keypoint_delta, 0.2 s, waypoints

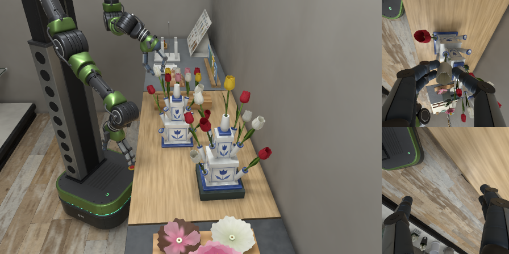R -279 783 924, -1 100 1, 85 1 -53, 126, tips 0 -75 146, 12 74 147, -12 74 147. L -138 555 1243, 27 92 -28, 96 -27 5, 23, tips 0 21 145, 12 -19 147, -12 -21 147. Base. Camera 873, 1 57 82, 100 -2 0

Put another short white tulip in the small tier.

R500500500500500500500500500 L500500500504499500496501500t500502500i500499500m500500500 B500500500
